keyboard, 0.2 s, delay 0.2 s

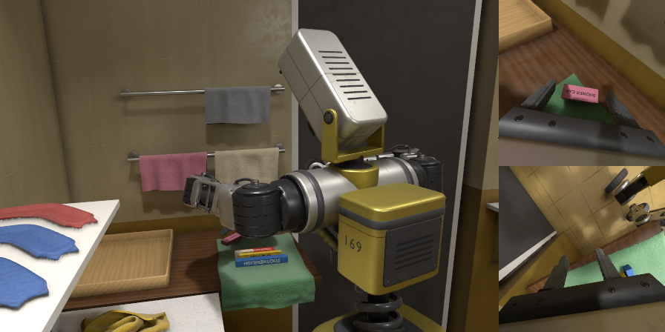R 212 489 1149, 0 100 -1, -14 -1 -99, 51. L -73 512 1206, -56 66 50, 69 3 72, 93. Base. Camera 571, -1 23 97, 100 3 0

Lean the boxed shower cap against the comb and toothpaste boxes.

L> f1 w1 i1
